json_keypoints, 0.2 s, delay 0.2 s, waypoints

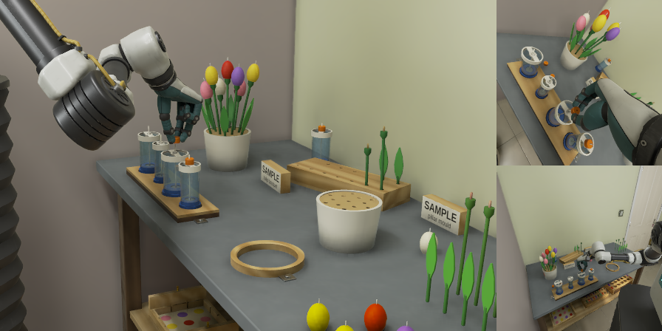R 366 -367 146, 0 0 -100, 96 -28 0, 10, tips 14 32 124, 23 58 125, 6 56 125, -10 42 57, -21 41 52. Base. Camera -978 -1010 523, 90 32 -29, 34 -94 1
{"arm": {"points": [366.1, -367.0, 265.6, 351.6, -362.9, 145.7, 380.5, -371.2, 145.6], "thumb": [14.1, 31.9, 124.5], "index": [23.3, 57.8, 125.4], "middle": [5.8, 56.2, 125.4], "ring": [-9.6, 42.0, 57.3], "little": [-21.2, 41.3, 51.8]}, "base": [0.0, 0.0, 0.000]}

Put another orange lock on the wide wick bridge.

{"arm": {"points": [368.0, -366.3, 265.6, 358.3, -363.6, 145.6, 377.6, -369.1, 145.6], "thumb": [15.1, 39.9, 122.5], "index": [22.8, 55.0, 124.3], "middle": [5.6, 52.9, 124.2], "ring": [-9.7, 42.1, 57.2], "little": [-20.9, 41.4, 51.7]}, "base": [0.3, 0.7, -0.001]}
